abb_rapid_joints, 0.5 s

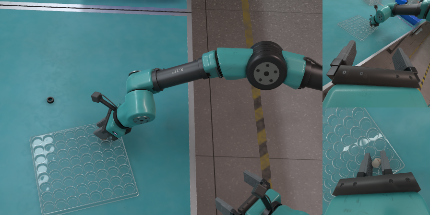R joints -12 82 39 141 -27 24, 897 77 41, 64 12 -76, 19 -98 1, 23. L joints 30 17 146 126 60 -2, 439 253 254, 89 -39 -22, -39 -92 6, 94. Camera 384 959 1379, 22 -60 -77, -92 -38 4
T_ROB_R: MoveAbsJ [-12.4,81.6,38.6,141.2,-26.9,23.9], vmax, fine, tool0;
T_ROB_R: g_MoveTo 23.0;
T_ROB_L: MoveAbsJ [30.0,17.2,146.5,126.1,59.5,-2.1], vmax, fine, tool0;
T_ROB_L: g_MoveTo 94.0;

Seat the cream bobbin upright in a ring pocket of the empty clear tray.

T_ROB_R: MoveAbsJ [-12.6,80.7,39.6,141.0,-27.0,24.3], vmax, fine, tool0;
T_ROB_R: g_MoveTo 45.2;
